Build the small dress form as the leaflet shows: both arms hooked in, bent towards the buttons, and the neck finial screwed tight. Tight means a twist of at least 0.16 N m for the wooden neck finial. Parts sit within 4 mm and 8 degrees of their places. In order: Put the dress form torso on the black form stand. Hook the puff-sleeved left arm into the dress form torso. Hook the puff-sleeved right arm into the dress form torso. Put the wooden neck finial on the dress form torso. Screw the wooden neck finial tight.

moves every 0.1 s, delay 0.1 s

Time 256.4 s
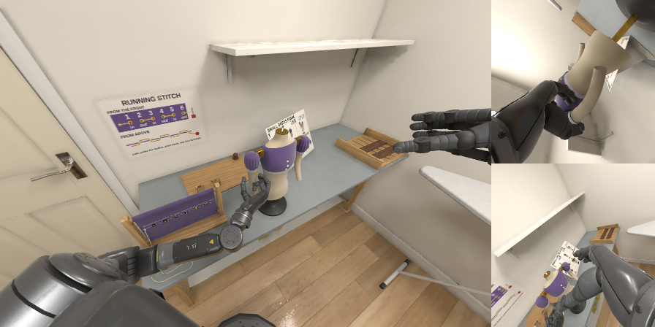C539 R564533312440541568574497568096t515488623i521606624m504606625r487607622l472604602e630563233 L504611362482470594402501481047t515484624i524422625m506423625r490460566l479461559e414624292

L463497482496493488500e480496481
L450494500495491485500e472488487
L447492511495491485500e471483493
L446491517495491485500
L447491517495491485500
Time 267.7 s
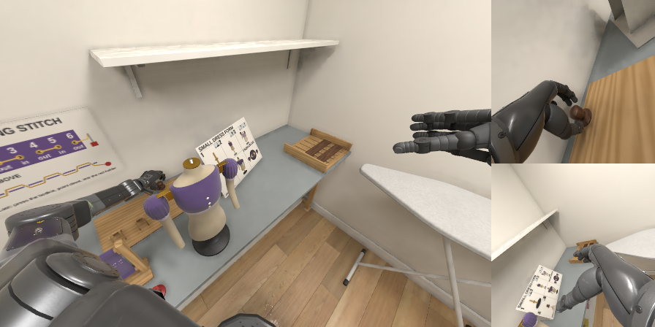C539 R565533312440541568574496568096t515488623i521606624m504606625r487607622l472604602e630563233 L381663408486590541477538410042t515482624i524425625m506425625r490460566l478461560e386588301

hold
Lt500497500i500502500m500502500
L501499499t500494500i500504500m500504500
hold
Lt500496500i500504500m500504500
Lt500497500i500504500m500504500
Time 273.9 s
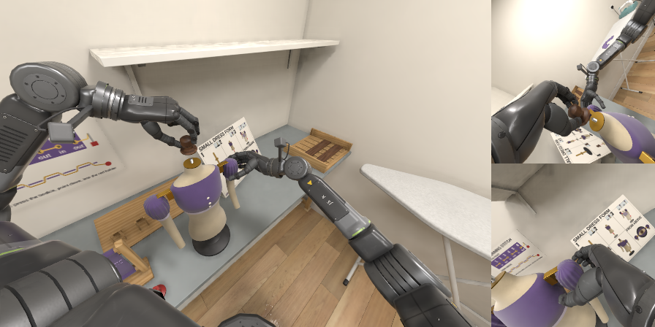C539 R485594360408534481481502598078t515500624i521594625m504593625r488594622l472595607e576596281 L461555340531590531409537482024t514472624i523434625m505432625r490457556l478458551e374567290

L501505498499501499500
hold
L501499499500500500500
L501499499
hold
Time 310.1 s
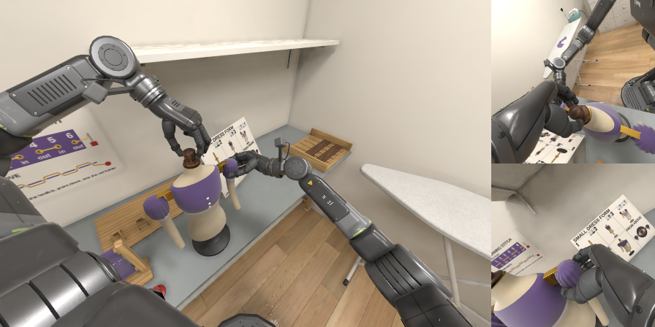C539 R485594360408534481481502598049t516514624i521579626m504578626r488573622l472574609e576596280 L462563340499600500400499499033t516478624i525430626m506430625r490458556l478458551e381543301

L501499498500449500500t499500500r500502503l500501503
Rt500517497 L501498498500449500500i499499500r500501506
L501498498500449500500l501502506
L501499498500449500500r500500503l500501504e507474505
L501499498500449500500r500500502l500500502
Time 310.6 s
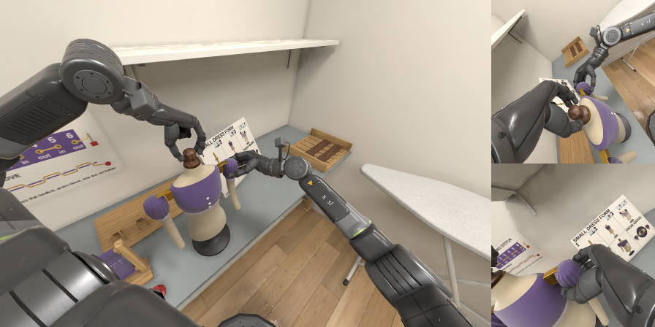C539 R485594360408534481481502598049t516515624i521579626m504578626r488573622l472574609e576596280 L462563340500600500439500420034t515478624i524429626m506430625r491459561l478460554e379546299

L501499499500453500500r500500502l500500502
L501498499501469500500
L501499499501488500500r500500502
Lr500500502l500500502
hold
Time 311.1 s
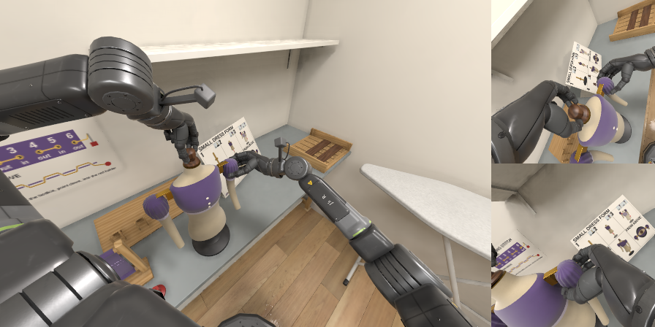C539 R485594360408534481481502598049t515515624i521579626m504578626r487573622l472574609e576596280 L461563340500600501499501400034t515478624i524429626m506430625r491459564l478460558e384529301

Ll501500501
Lt500495500i500507499m500505500
L502498498
L501498498500501500500t500495500i500506500m500505500
Lt500499500i500501500m500501500
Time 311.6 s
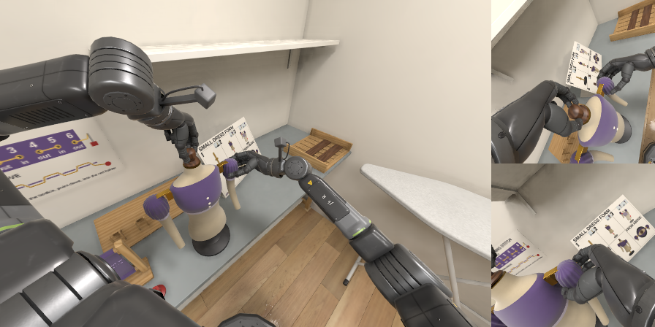C539 R485594360408534481481502598049t515515624i521579626m504578626r487573622l472574609e576596280 L461563340500600500499500400028t515475625i524433625m506433625r491459566l479460559e385529301

L501499499500512500500t500493498i499503499m500503499
L501499499499531500500t501487497i499506498m500505498r499500497l500500497
L501499499500546500500t501483496i499508498m500507497
L500499499500551500500t500490497i499506498m500505498r500500497
L501499499500551500500t500489497r500500497l501500498
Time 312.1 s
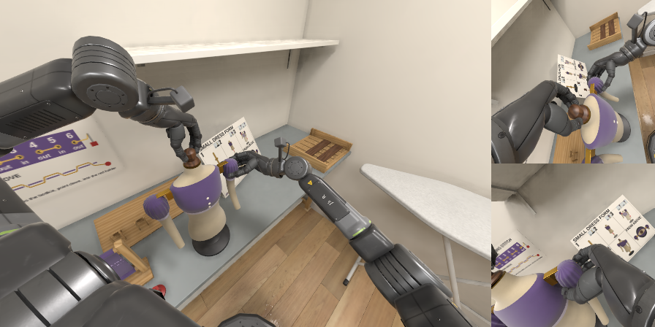C539 R485594360408534481481502598049t515515624i521579626m504578626r487573622l472574609e576596280 L461563340500600500462499408025t516474624i524433625m506434625r490460563l479460557e380541300

L502499499500551500500t500488497i499507498m500505498l501499498
L502499499501551500500t500486496m500506498r500500497l501499498
L502499499501551500500t500485496i499507498r500499497l500500498
L501499499500551500500l500500498
L501499499500551500500r500499497l500500498e513475514
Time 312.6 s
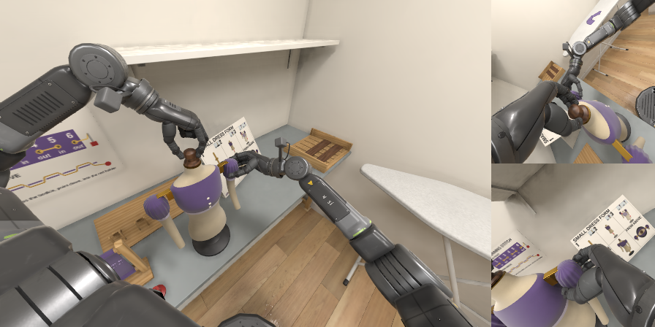C539 R485594360408534481481502598049t515515624i521579626m504578626r487573622l472574609e576596280 L462563340499600500403499474025t516474624i524434625m506434625r490459560l479460554e379547299

L501499499500551500500
L502498499500551500500l500499498
L502498498500552500500r499499499
L502499498500551500500
L501499498500551500500
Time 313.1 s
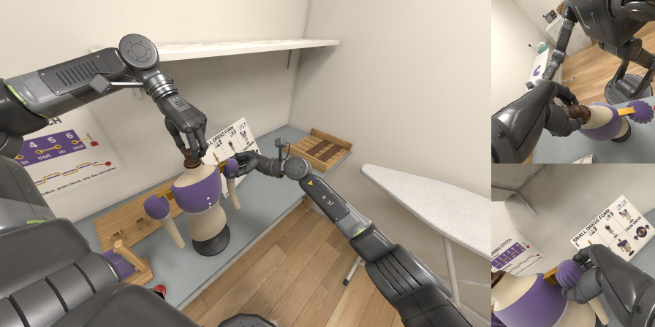C539 R485594360408534481481502598049t515515624i521579626m504578626r487573622l472574609e576596280 L462563340500600500420500561025t516474624i523434625m506434625r490458557l478459551e390531309

L501498497500552500500
L501498497500541500500
L501498498500521501500
Lt498486496r500499499
hold
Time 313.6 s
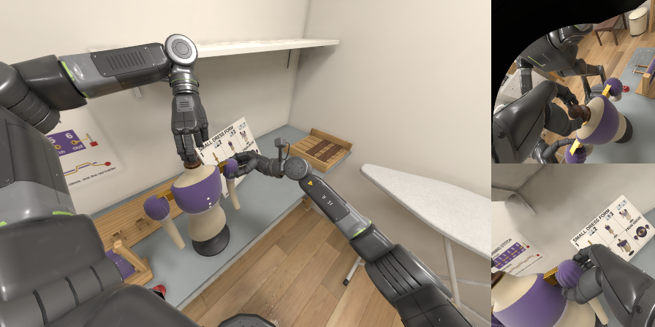C539 R485594360408534481481502598049t515515624i521579626m504578626r487573622l472574609e576596280 L462563340501600500480501598025t516473624i523433625m506434625r490458556l478459551e403523318

Lt497491498i500506499m500504499
Lt498491498m500504498
hold
L501499498t499494499i499503499m500503499
L500499498500498500500t500499500i499500500m500501500
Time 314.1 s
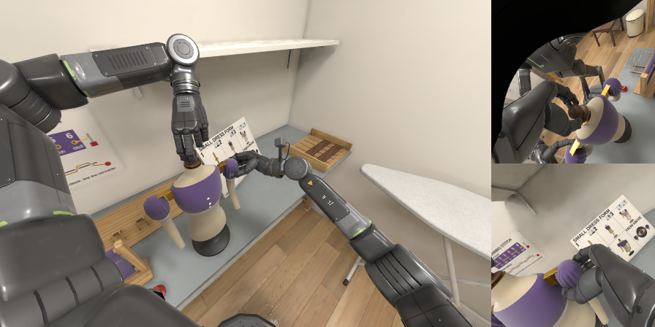C539 R485594360408534481481502598049t515515624i521579626m504578626r487573622l472574609e576596280 L462563340500600500481500598025t515474624i524433625m506434625r490457556l478459551e403523318

L500499498501490500500t500501500i500499500m500499501
L500499499501472500500t500501500i500498500m500498500
L500499499500457500500t500502500i500498500m500498500
L499499499500451500500i500498500m500498500e467523479
L500498498500450500500
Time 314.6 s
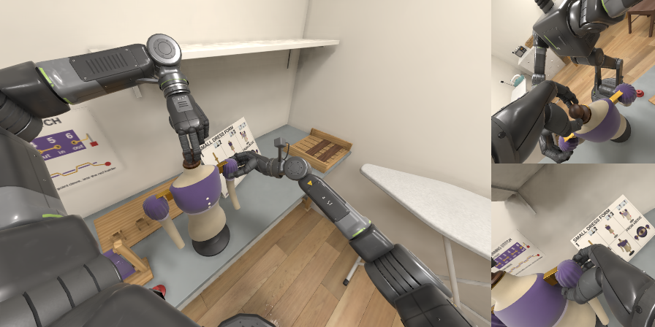C539 R485594359408534481481502598049t515515624i521579626m504578626r487573622l472574609e576596280 L462563340499600500441500580030t515476624i524431625m506431625r490457556l478459551e396526313

L501498498501449499500m500499500r500500501
L501498498501449499500m500498500r500501502l501502502
L500499498500449500500
L500499498500449500500r500501502
L501499498500450500500r500501504l500500502
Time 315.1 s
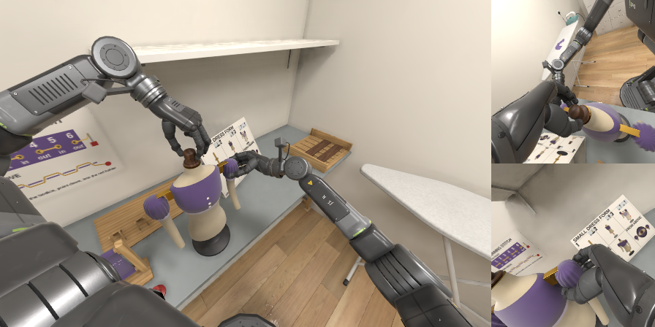C539 R485594360408534481481502598049t515515624i521579626m504578626r487573622l472574609e576596280 L462563340499600500400499502033t515477624i524430626m506429626r490458558l479460553e382541302

L501498498500450500500r500501504l500500504
L501498499500449500500r500500504
L501499499501449500500r500499503l500500503
Rt500516498m500494498r500498499 L501499498501450500500r500500502
L501499498500449500500r500500502l500500502e507469504
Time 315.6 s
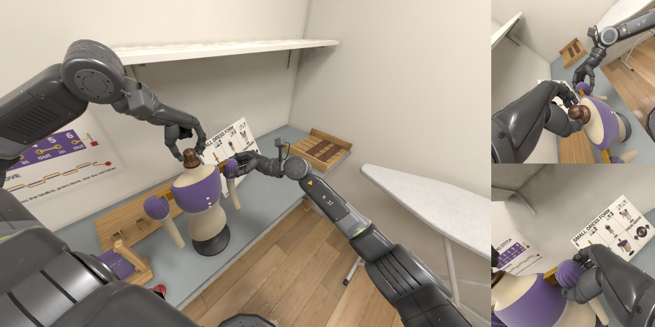C539 R485594360408534481481502598049t515515624i521579626m504578626r487573622l472574609e576596280 L462563340499600500437500423033t515477624i524430626m506429626r490459563l478461557e378547298

L501498498500449499500
L501499498500457500500r500500502
L501498499501475500500r500501501l501500501
Lr500501501
hold
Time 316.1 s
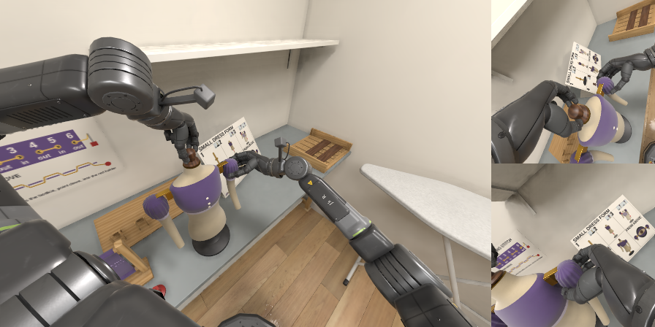C539 R485594360408534481481502598049t515514624i521579626m504577625r487572621l472574609e576596280 L461563340500600501499501400033t515477624i524430626m506429626r490459566l479461559e384528300

hold
Lt500498500i500502500m500502500
Lt500495500i500506500m500506500
L502499498500501500500
L501499498500505500500t500501500i500506500m500506500
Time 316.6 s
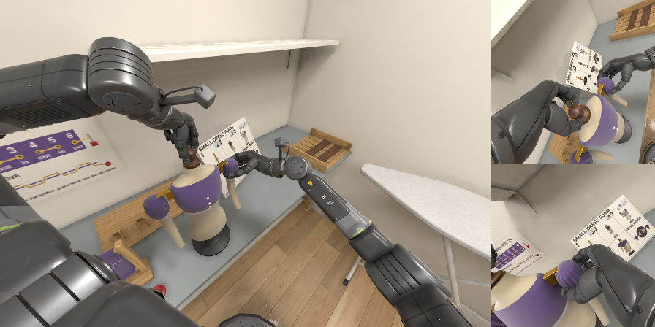C539 R485594360408534481481502598049t515514624i521578626m504577625r487572621l472574609e576596280 L461563340500600501498501400028t515475625i524433626m506432626r490460566l479461559e384528300

L501499498499521500500t500497499i499502499m500502499
L501499499499539500500t501490498i499505499m500504498r500500498l500500499
L500499499500549500500t501482496i499506498m500504498r500500497l500500497
L500499500501551500500t500485496i499507498
L501499499501551500500t500485496i499509498m500505498r500500497l501500497
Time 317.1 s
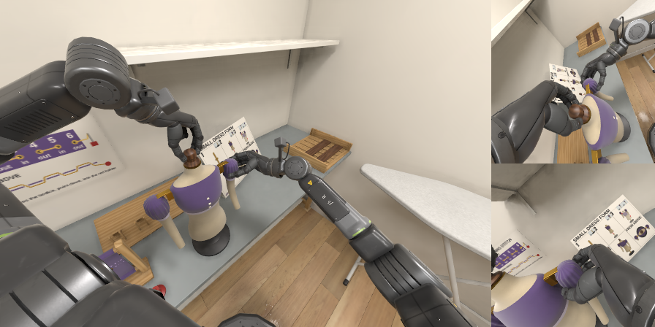C539 R485594360408534481481502598049t515514624i521578626m504577625r487572621l472574609e576596280 L461563340500600500445499416025t516474624i524433626m506435625r490460564l479461557e379542299

L502499499500551500500t500485496m500506498r500500497
L502499499500551500500i499509497l501499498
L502499499500551500500r500500497l500500498
L501499499500551500500e511477512
L501499499500551500500r500499497l500500498
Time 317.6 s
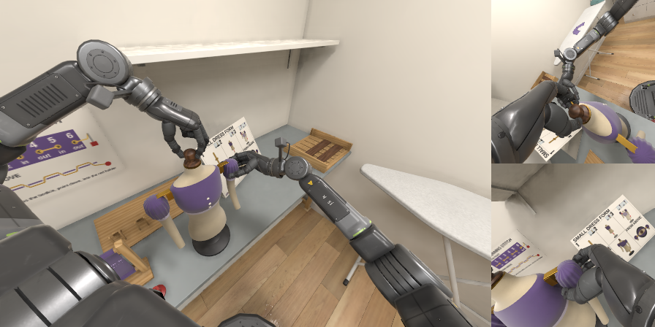C539 R485594360408534481481502598049t515514624i521578626m504577625r487572621l472574609e576596280 L462563340499600500400499491024t515473624i524434625m506435625r490460560l479460554e379545300

L502499499500552499500
L502499498500551499500
L502499498500551500500r500499499l500499499
L501499498501551500500
L501499498500551500500
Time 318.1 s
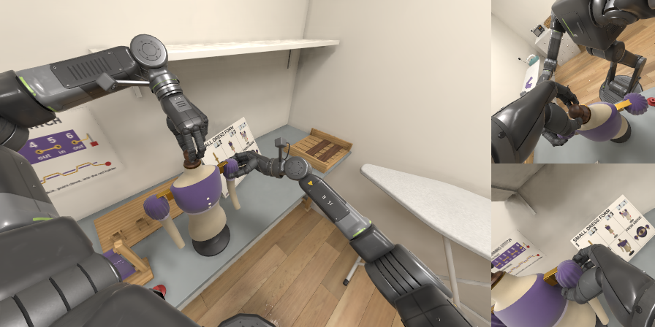C539 R485594360408534481481502598049t515514624i521578626m504577625r487572621l472574609e576596280 L462563340500600500433500574024t515473624i525434625m506435625r490459557l479459552e391529310

L501499498500548500500r499499499l500499499
L501499498500531500500
hold
Lt501487497i498508498m500505498r500499499
Lt500490498i498506499m500504499
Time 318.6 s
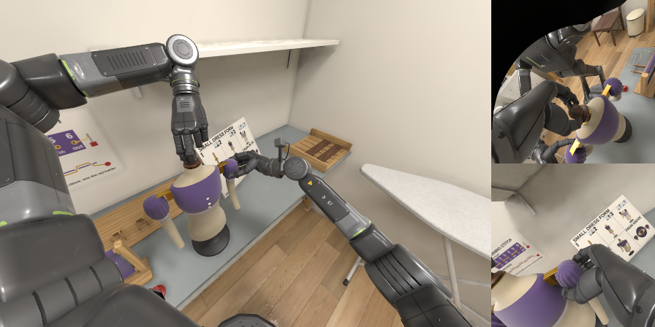C539 R485594360408534481481502598049t515514624i521578626m504577625r487573621l472574609e576596280 L462563340500600500481500598024t515473624i525434625m506435625r490458556l478458551e403523317

hold
Lt500490498m500503499
Lt500496499i500503499m500502499
L501499498500497500500t501500500i501500500m500500499
L501499498500482500500t500501500i500499500m500499500e487509494
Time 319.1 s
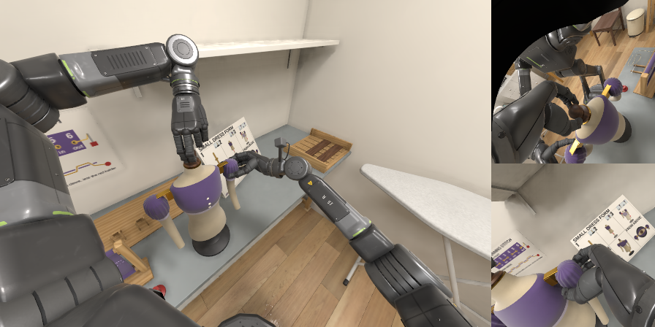C539 R485594360408534481481502598049t515514624i521578626m504577625r487573621l472574609e576596280 L462563340500600500480500598026t515474624i524433626m506434625r490457556l478458551e403523317

L500499498501462500500t500501500i500498500m500498500
L499499499501449500500t500502500i499498500m500497500
L499499499500445500500t500502500i500497500m500497500
L500498498500445500500t501502500
L501498498500445499500t500501500m500498500r500501502l500501501
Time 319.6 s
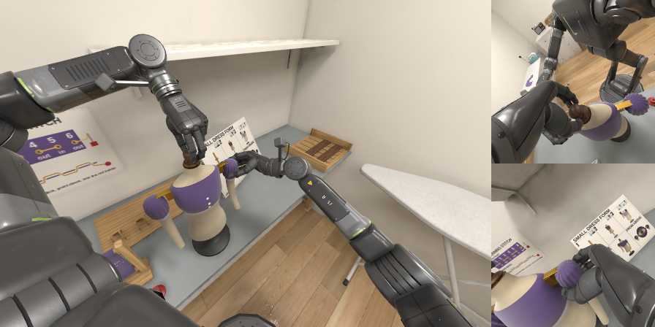C539 R485594360408534481481502598049t515514624i521578626m504577625r487572621l472574609e576596280 L462563340499600500418499558032t515477624i524430626m506431625r490457556l478458551e391530309

L501499498501445499500r500503503l501503503
L501499498500445500500r500502506l501502505
L501498498500445500500r500501504
L501498498500444500500l500500502
L500498498501444500500r500500502l500500503
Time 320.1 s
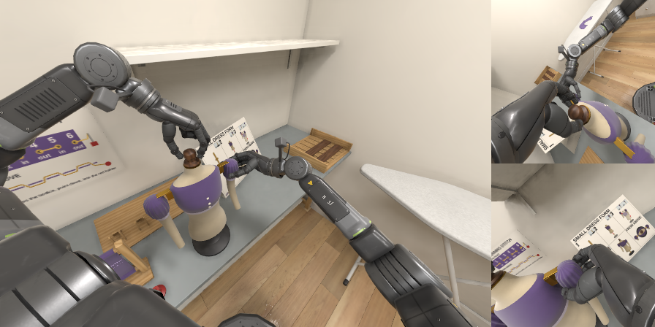C539 R485594360408534481481502598049t515514624i521578626m504577625r487572621l472574609e576596280 L462563340499600500407499464034t515478624i524429626m506429625r490460561l479461555e379546299

L500499499501445500500t500499500
L501499499500444500500r500500502l500500503e505474503
L501498498500445500500r500500502
L502499498500444500500r500500502
L501498498501445500500r500500502l501500501
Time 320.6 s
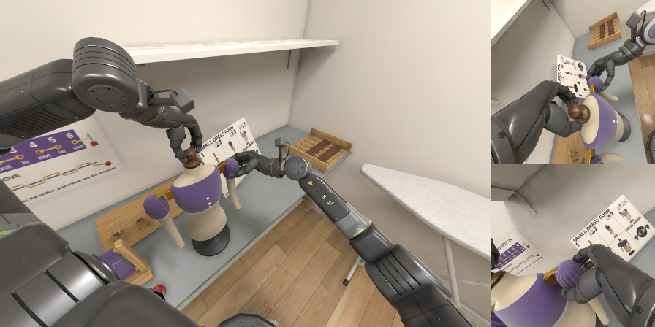C539 R485594360408534481481502598049t515514624i521578626m504577625r487572621l472574609e576596280 L461563340499600500479499402033t515477624i524429626m506429625r490460564l478461559e381538299

L501498499501460500500e526454505
L501499499501482500500r500500501
hold
hold
hold
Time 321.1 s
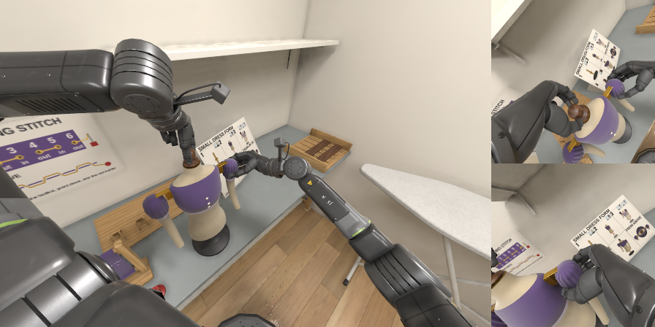C539 R485594360408534481481502598049t515514624i521578626m504577625r487572621l472574609e576596280 L461563340500600501525501403033t515477624i524429626m506429625r490460566l479461560e390519301

Lt500497500i499505500m500503500
Lt500495500i499507500m500505500
Lt500495500i500507500
L500499498500501500500t500500499i500502499m500505500
L500499498500502500500t501492498i499506498m500503499
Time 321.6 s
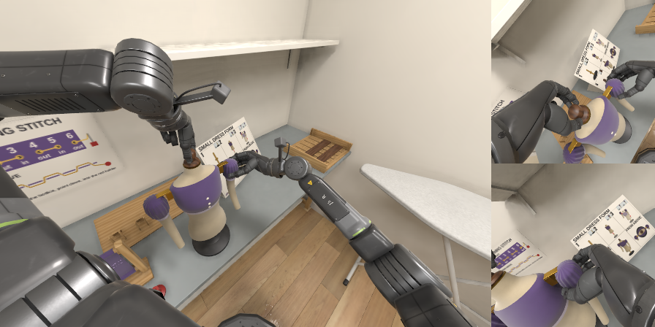C539 R485594360408534481481502598049t515514624i521578626m504577625r487572621l472574609e576596280 L461563340499600501524501403027t515475625i524433626m506433626r490460566l479461560e390518301

Rt502517497m501495499r500499500 L501499498500505500500t502478493i498512496m500508496r500500498l500500498
L501499499500518500500t503465487i498518494m500514493r500500497l500500497
L501498499500531500500t503464485i498520493m500515493l501500497
L500498499500537500500i497520493r500500497l501499497
L500498499500538500500r500500497
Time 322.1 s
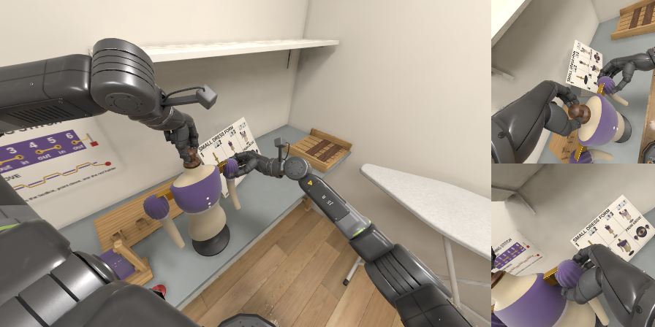C539 R485594360408534481481502598049t515514624i521578626m504577625r487573622l472574609e576596280 L461563340499600500494500400023t515472624i525434625m507434625r490460563l479461557e385527300

L501498499500538500500m499515493l500500498
L502499499500539500500r500500497l500500498
L502499499500539500500
L502498499500538500500t504466485r500499497l500499498
L501498499500533500500
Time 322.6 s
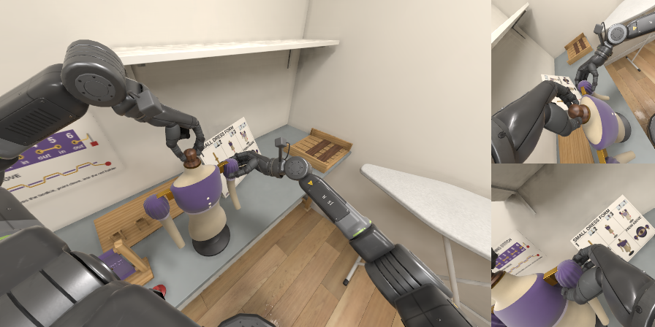C539 R485594360408534481481502598049t515514624i521578626m504577625r487573622l472574609e576596280 L462563340500600500432500427023t515472624i524434625m507434625r490460559l479460554e378546298

L501499499500528500500
Rt500517498r501499500 L501499499500525500500r500499499l500499498
L501498499501524500500
L501498499501523500500
L501499499500524500500r499499499
